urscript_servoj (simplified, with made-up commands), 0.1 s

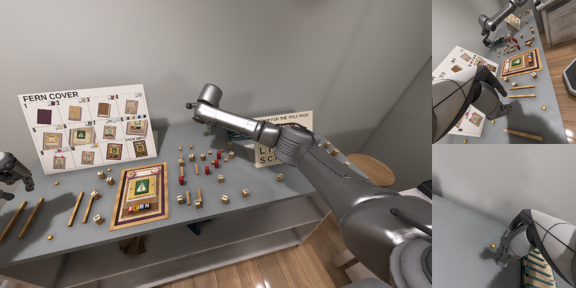R joints 64 29 -56 71 33 -77 67, 833 -146 43, 1 0 -100, 97 -25 1, 10, tips 17 32 122, 18 70 124, 7 47 80, -11 43 71. L joints 88 106 -93 120 127 -47 -43, 500 421 153, 0 0 -100, -50 87 0, 11, tips 15 -31 134, 17 -69 136, 7 -47 80, -11 -44 71. Torso joints 654. Base. Head -13 41. Camera 138 -17 540, 73 -17 -66, -23 -97 0
right: servoj([1.1235, 0.5041, -0.9781, 1.2452, 0.5847, -1.3367, 1.1672])
right: rq_move(231)
right: set_thumb([0.017, 0.032, 0.122])
right: set_index([0.018, 0.070, 0.124])
right: set_middle([0.007, 0.047, 0.080])
right: set_ring([-0.011, 0.043, 0.071])
left: servoj([1.5381, 1.8421, -1.6199, 2.0943, 2.2171, -0.8146, -0.7442])
left: rq_move(229)
left: set_thumb([0.015, -0.031, 0.134])
left: set_index([0.017, -0.069, 0.136])
left: set_middle([0.007, -0.047, 0.080])
left: set_ring([-0.011, -0.044, 0.071])
set_torso([0.654])
set_base([0.000, 0.000, 0.0000])
set_head([-0.2314, 0.7216])

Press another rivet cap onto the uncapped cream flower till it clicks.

right: servoj([1.1226, 0.5033, -0.9799, 1.2449, 0.5800, -1.3345, 1.1687])
right: set_thumb([0.017, 0.033, 0.122])
left: rq_move(228)
left: set_middle([0.006, -0.047, 0.080])
left: set_ring([-0.011, -0.043, 0.071])
set_base([0.000, 0.000, -0.0002])
